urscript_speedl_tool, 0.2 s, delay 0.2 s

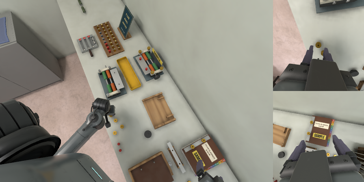R 338 701 -127, 38 82 43, 75 0 -66, 94. L -173 843 169, 0 100 0, 100 0 7, 36. Base. Head 42 69. Camera 902, 0 93 36, 100 0 0

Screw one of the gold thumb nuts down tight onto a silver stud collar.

speedl(in_tool([0.000, 0.000, 0.000, 0.00, 0.00, 0.00]), a=5) # right
rq_move(0) # right
speedl(in_tool([0.000, 0.000, 0.033, 0.00, 0.00, 0.00]), a=5) # left
rq_move(157) # left
set_base([0.000, 0.000, 0.00])
set_head([0.00, 0.00])
